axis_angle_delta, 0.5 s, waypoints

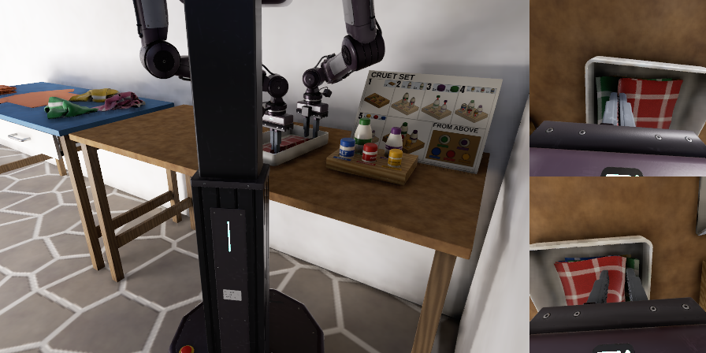R 449 -179 841, 0 0 -100, -56 -83 0, 28. L 281 -63 840, 0 0 -100, 56 83 0, 2. Base. Camera -824 -172 1232, 90 12 -41, 13 -99 -1

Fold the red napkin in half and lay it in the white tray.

right position: 0.0 0.0 0.2
left position: 0.0 0.0 0.2; rotation: -0.77 -0.32 0.55 0.1; gripper: 2.8
base: 0.0 0.0 0.0
